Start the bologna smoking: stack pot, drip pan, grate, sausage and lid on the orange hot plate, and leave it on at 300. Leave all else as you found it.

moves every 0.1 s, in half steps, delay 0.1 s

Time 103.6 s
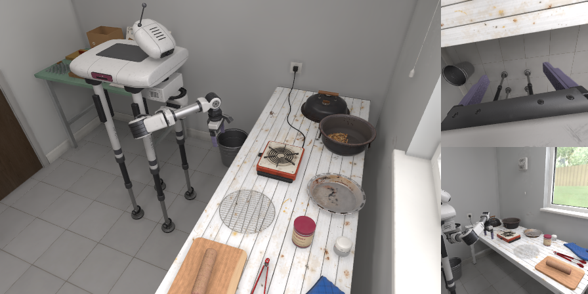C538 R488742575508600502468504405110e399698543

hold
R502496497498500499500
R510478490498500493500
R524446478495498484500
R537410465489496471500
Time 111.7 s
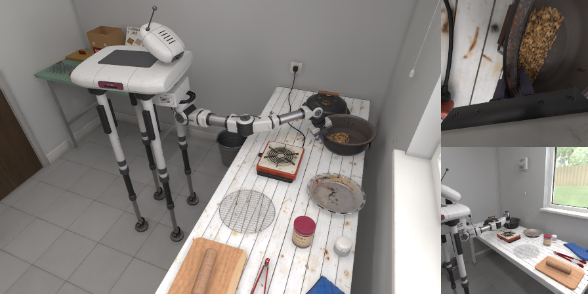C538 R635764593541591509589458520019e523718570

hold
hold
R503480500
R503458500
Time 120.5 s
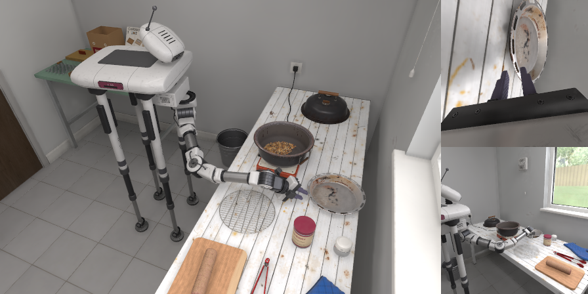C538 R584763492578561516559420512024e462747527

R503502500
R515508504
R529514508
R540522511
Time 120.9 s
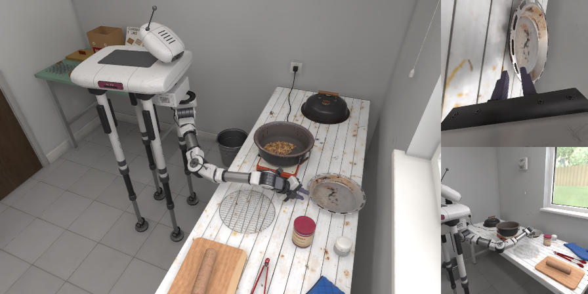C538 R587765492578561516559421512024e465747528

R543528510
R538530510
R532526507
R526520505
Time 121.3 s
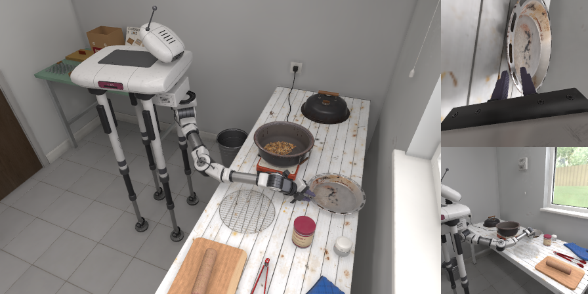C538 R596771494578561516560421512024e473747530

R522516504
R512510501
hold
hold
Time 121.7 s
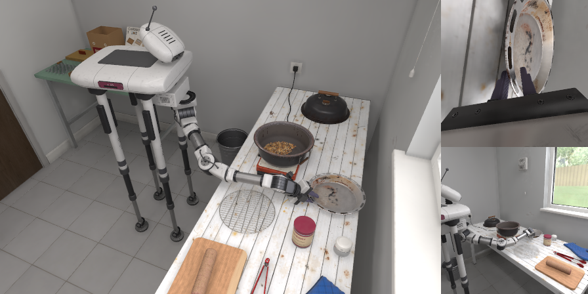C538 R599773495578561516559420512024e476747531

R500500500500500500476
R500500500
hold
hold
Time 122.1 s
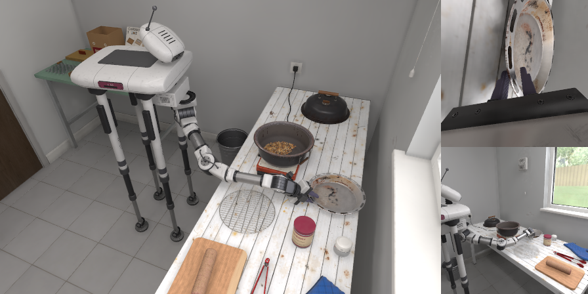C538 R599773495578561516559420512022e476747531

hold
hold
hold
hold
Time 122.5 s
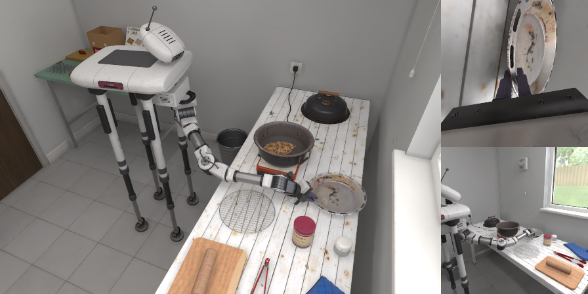C538 R599773495577561516560421512012e476747531

R500480500
R500456500
R499426502500504497500
R496406502501510496500
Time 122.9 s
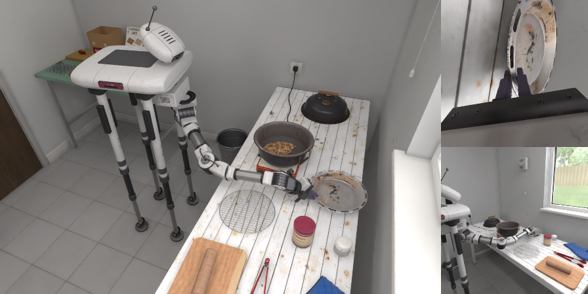C538 R599765495577562515561421512012e475743530

R492392504501514496500
R487388507502516497500
R479390514501518498500
R474394520501518498500e467454484
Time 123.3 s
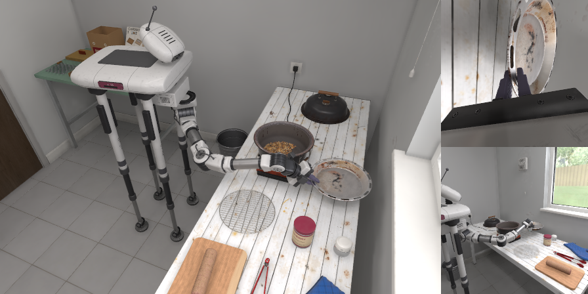C538 R595741497578562505562421503012e469732526

R466398527501518498500e468456485
R461402533501518498500e461458488
R455408541501520498500
R449418549501520498500
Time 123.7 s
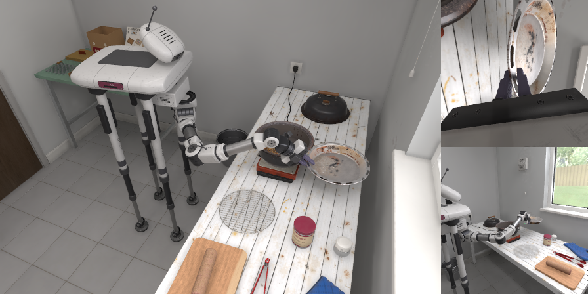C538 R587721504577563493562422493012e461722524

R443428557500518500500
R440438564500518500500
R439450572501518498500
R439462579503518500500
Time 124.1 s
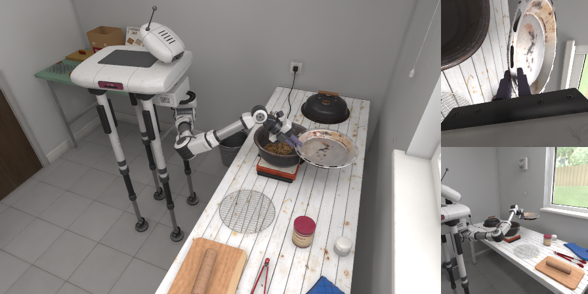C538 R574707518575564482562423484012e450712523

R439476584502518501500
R441490589500518500500
R444502591501518498500e478476506
R450512593501518498500e492478507
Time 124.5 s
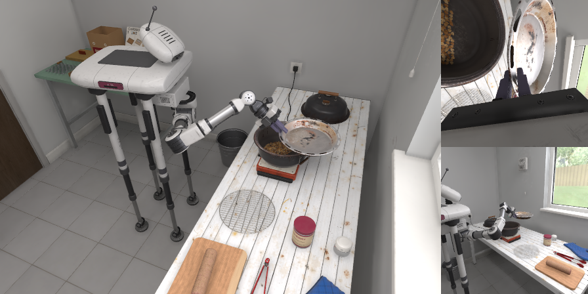C538 R561705537570565471559424474012e442704524

R456522595500518500500
R461530596502518501500
R468536597502518501500
R475542597500518500500
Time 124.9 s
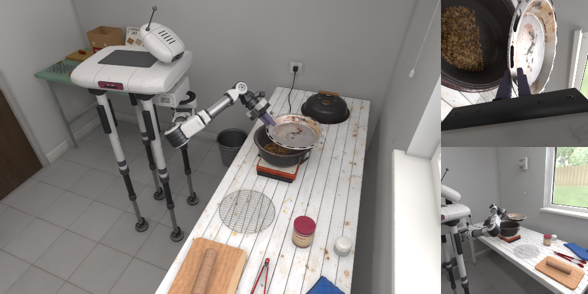C538 R552711558564566461556425465012e445696527

R483546596500518500500
R490546591500518500500
R498536574500514500500
R501524554500510500500
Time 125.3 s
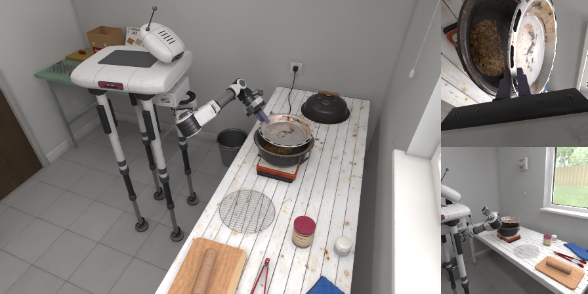C538 R549721577557567453552426457012e461687532

R501510528
R501502508500502497500
R500498500
hold
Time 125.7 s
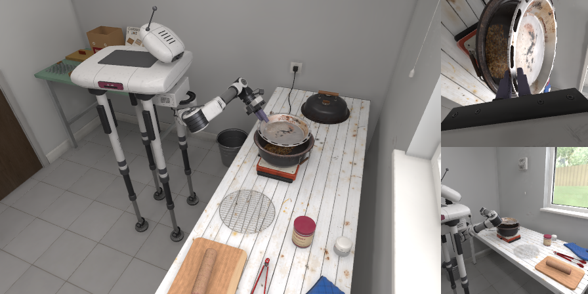C538 R549723580556567452550426455012e465685534

hold
R500498500497500498500
R500508500496500499500
R500524500495500504500
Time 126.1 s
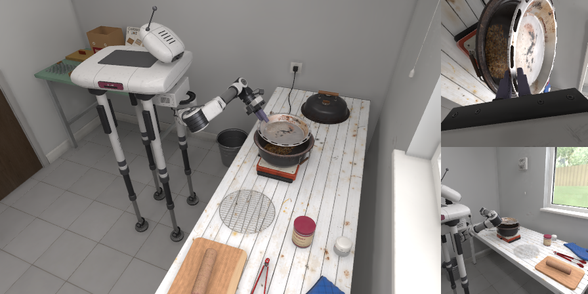C538 R549723580556567451550426456012e466685534

R500534500495498506500
R500536503
R500530500497500500500
R501524498
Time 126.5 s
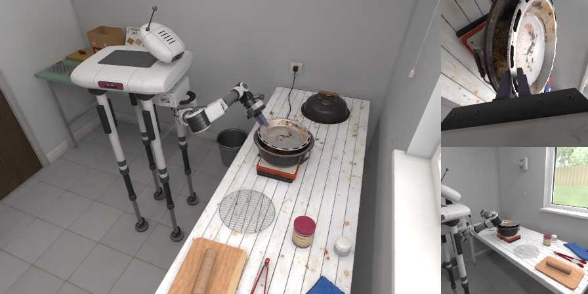C538 R550731580553568450554427458012e468686534

R502518497
R505514496
R505510496500500500510
R501504498500500500506
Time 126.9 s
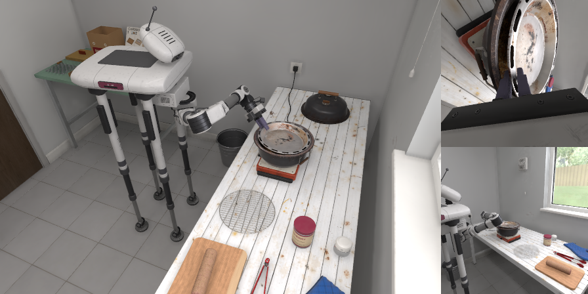C538 R550735580553569450554428457012e469687534

hold
hold
hold
R500504500
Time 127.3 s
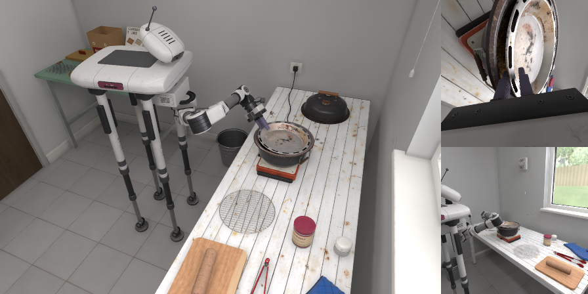C538 R550734579553569450554427457018e469687534

hold
hold
R495498506
R489492511
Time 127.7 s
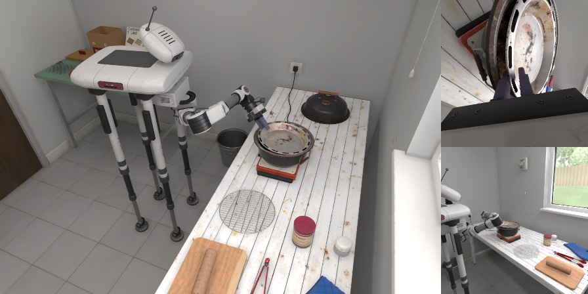C538 R550734580553569450554427457018e469687534

R485486513
R486484512
R486482515
R483482515
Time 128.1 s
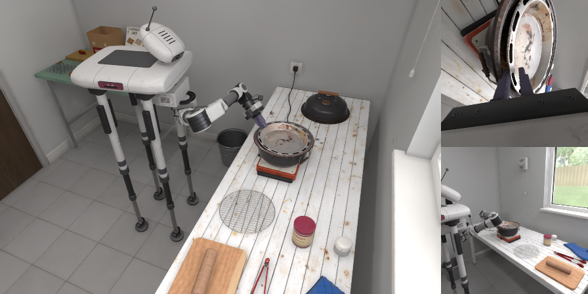C538 R547731583553569450554427457019e468685535

R481478518
R481478518e504492505
R487486513
hold
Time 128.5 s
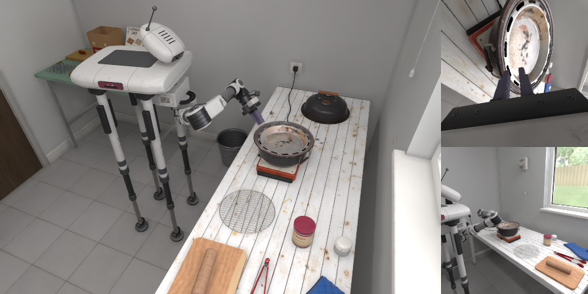C538 R543727586553568450554427457018e469683536

hold
hold
R496482492501506498500
R495462481504512495540
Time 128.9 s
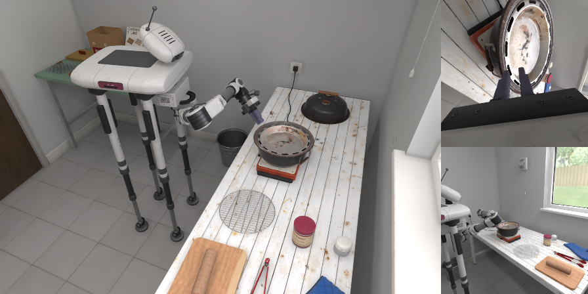C538 R543725586553568449553427456018e468683536

R500454464506520489540
R508458448508528486540
R508462441507532485540
R508468438508534483540
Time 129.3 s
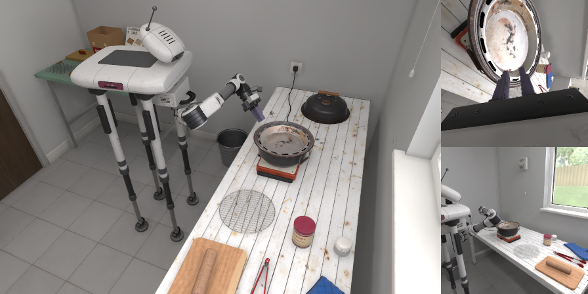C538 R544716575549566443536426444036e463681535

R508472438508534483539
R508478435509534485500
R506482437509534485500
R505486435508534483500
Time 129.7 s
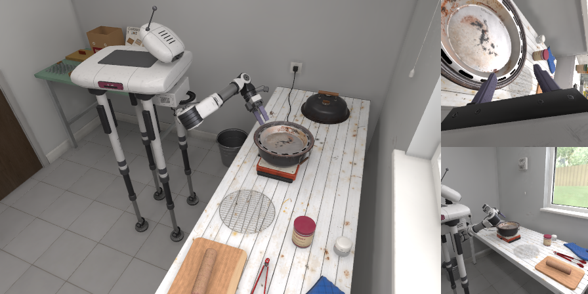C538 R545711562541565436511427432075e459681534

R505490435507532485500e491510493
R503494434507532485500
R502498433508534483500
R500500434508534483500
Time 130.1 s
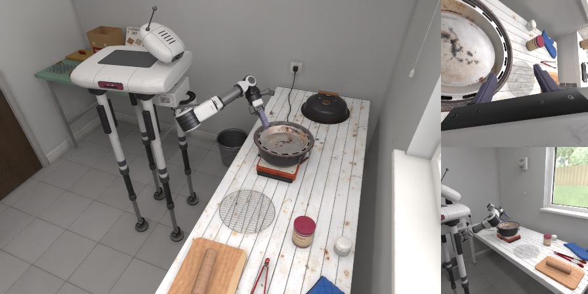C538 R546710547532565431484432429075e456684533

R498506435509532485500
R496510436509532485500
R496514436507532485500
R495520438507534485500
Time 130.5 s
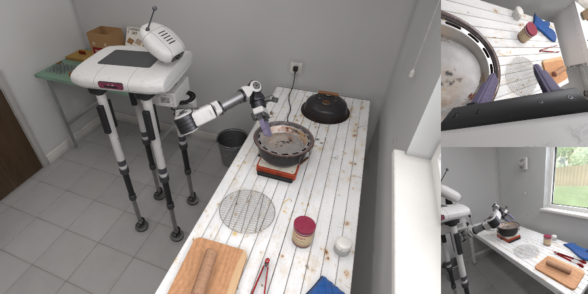C538 R546712533522567429459440431075e455687531

R491524440509534485500
R490526441509532485500
R489530443508532483500
R486534446508534483500
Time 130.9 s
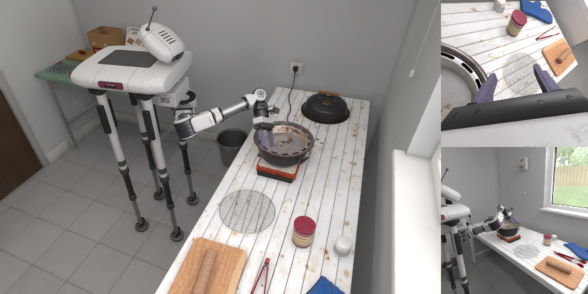C538 R543717520512569429436451441075e453692529

R487538449508534486500e492512494
R485540451508532486500e490504497
R483542454508532483500e489514494
R482546455508534483500e492524491
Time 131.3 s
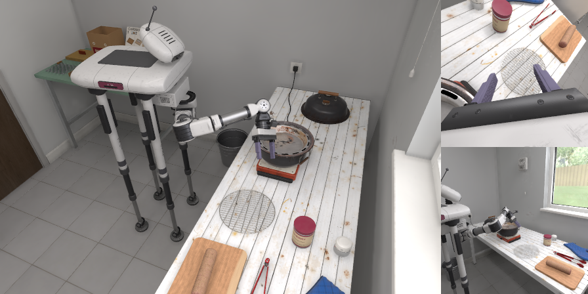C538 R540726509502573432418463457075e451695527

R484548459508532483500e491510495
R482550461509532485500e490504497
R480550464509534485500
R480554467509534485500
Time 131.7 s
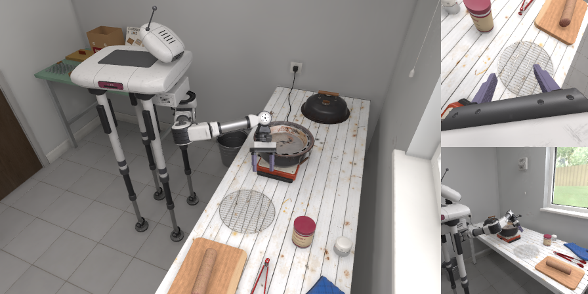C538 R536737500495578438406476478075e450698526

R481554470507532485500e492530491
R481554472507532485500e490510497
R480556474509532485500e488514496
R480558477509532485500e491528493
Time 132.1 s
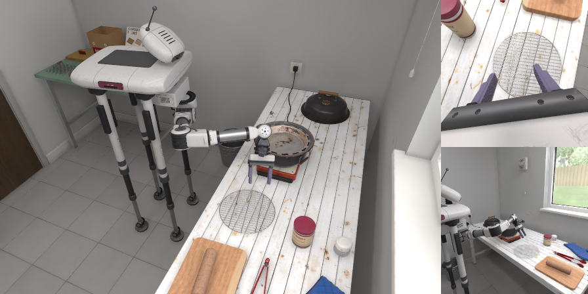C538 R532749494489583445401488501075e448703525

R480560480509532485500
R482556481508530486500
R485544486507526488500
R489534491505520491500
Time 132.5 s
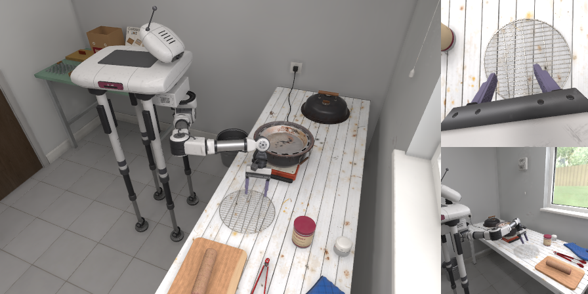C538 R528761490487587453403498523075e445710523

R495518496
hold
R500500500500500500500
hold
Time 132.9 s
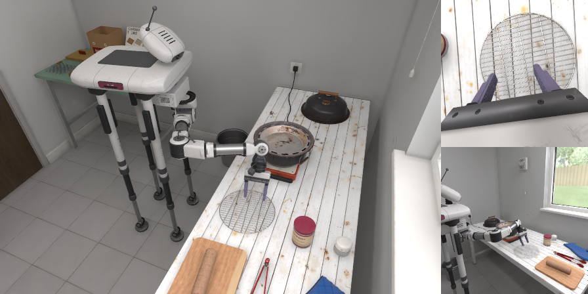C538 R527764489486588454404499527075e445712523

R500502497
R497518488
R494536475500502500500
R492548471
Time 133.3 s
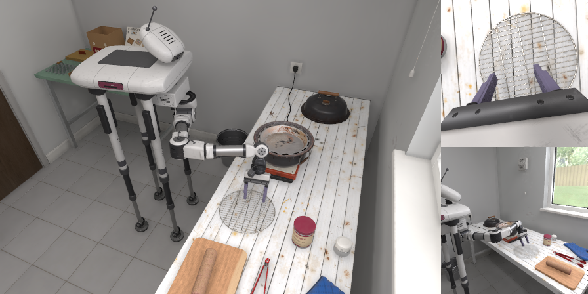C538 R527768487486588454404499528075e445714522

R494550475
R493544479
R495534484
R498518493
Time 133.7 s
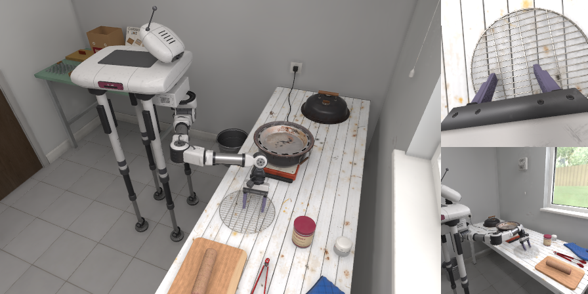C538 R526776482486588454404500528075e444718522

R497514498500500500483
hold
R498514499502500501500
hold
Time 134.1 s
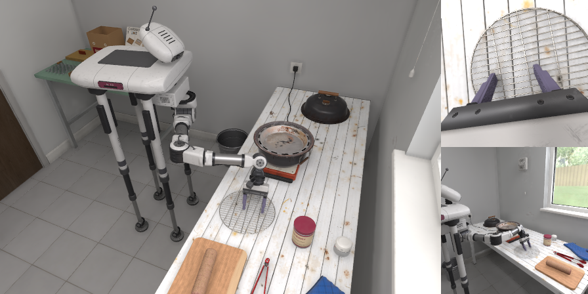C538 R526776482486587454404500528062e444719522

hold
hold
hold
hold
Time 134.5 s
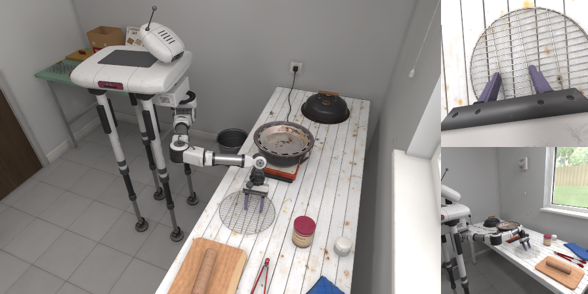C538 R525776482486588454404500528058e444719522

R500504500502500501514
R498496499
R499492494
R501492493
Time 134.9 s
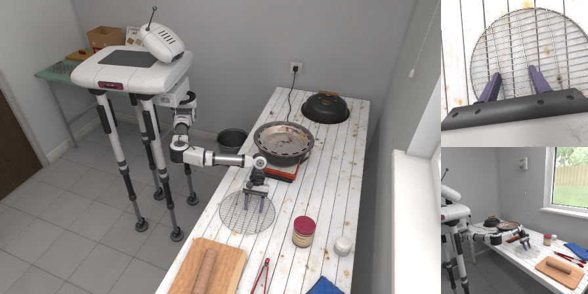C538 R525775481486588454404499528070e444718522

R501496496
hold
hold
hold
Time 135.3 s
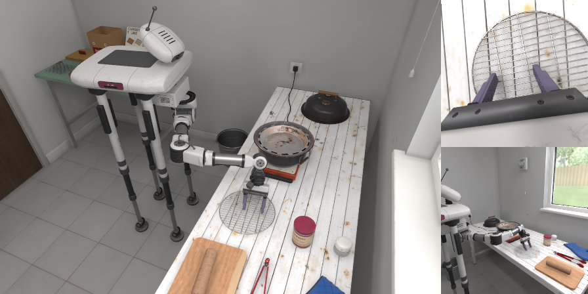C538 R525775481486588454404499528072e444718522

hold
hold
R500506500
R500512500
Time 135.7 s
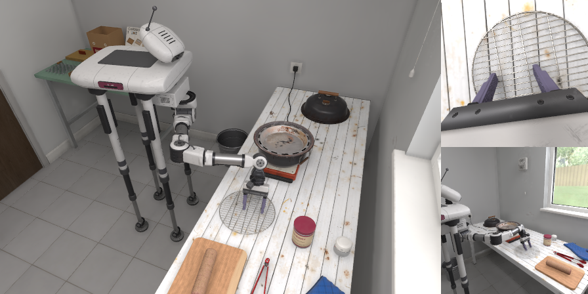C538 R525775481486588454404499528072e444718522

R500514500
R501512498
R500508500
R500506500500500500486
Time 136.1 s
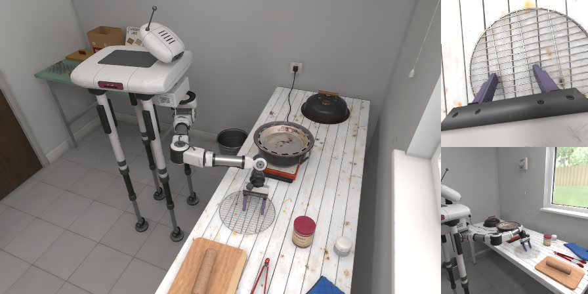C538 R525777480486588454404500528072e444719522

hold
hold
hold
hold
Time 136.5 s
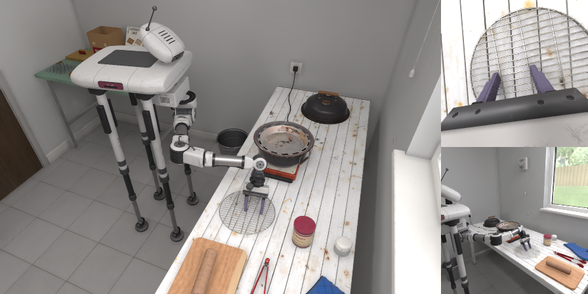C538 R526777480487588454404500528062e444719522

R500506500502500501494
hold
hold
R499488502
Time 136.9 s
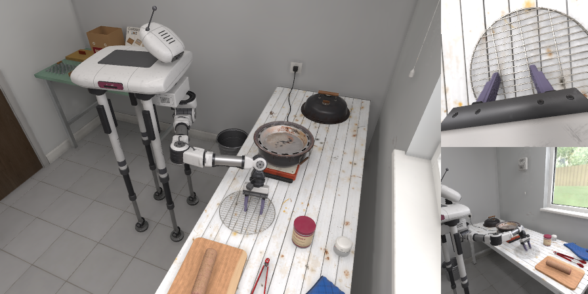C538 R526777480487588454404500528061e444719522

R499468502
R503436500500494500500
R505412504500488500500
R508400509499480502500
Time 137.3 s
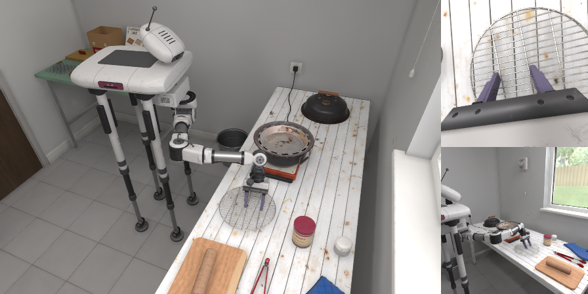C538 R526765481489588454403500524061e443713523

R515398514499472502500
R523400523500470500500
R527402531502470501500
R534408541500468500500
